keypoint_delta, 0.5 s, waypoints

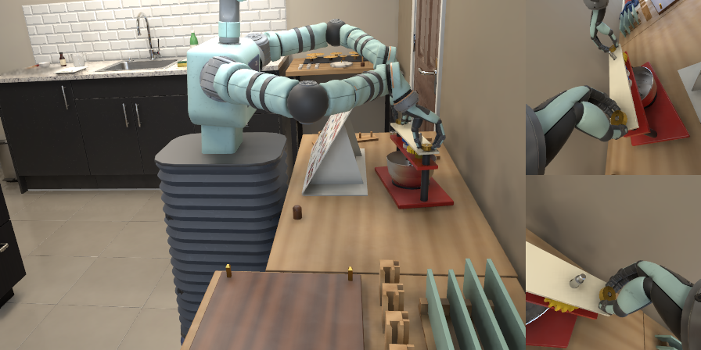R 397 430 1237, 0 100 0, 94 0 -34, 21, tips 13 22 105, 20 56 106, 5 56 105. L 395 431 1495, 0 100 0, -42 0 91, 23, tips 13 -23 105, 20 -59 105, 5 -58 106. Base. Camera 605, -3 36 93, 100 7 0

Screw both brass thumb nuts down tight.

R502501502519499500478499499t502524491i498487496m500488495 L501500500515501485483501517t501483494i499512497m499511496 B500500500
